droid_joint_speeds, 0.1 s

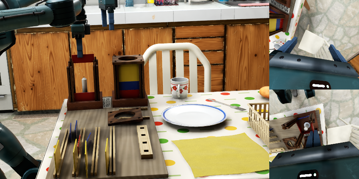R joints 95 -9 -88 80 -85 92 -93, 376 142 203, 0 1 -100, -3 100 1, 1. L joints 111 60 -99 87 -80 99 -138, 487 371 279, 1 0 -100, -26 97 0, 110. Torso joints 347. Base. Camera 515 -1469 532, 4 96 -29, 100 -5 -3

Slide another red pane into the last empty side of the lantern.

[-0.06, 0.00, -0.05, 0.01, -0.05, -0.05, 0.01, 1.00, 0.00, 0.00, 0.00, 0.00, 0.00, 0.00, 0.00, 0.00, -0.001, 0.000, 0.000, 0.00]
